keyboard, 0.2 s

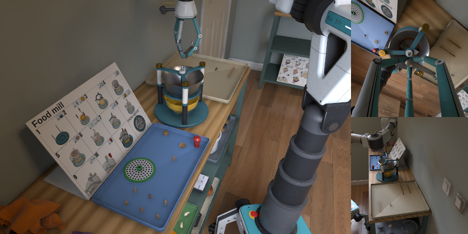R 37 435 980, 0 100 0, 39 0 92, 19, tips 0 -15 199, 14 9 199, -15 9 199. Base. Camera 717, 0 61 79, 100 -1 0

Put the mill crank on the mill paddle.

> a2 f7 i1 l1 x15
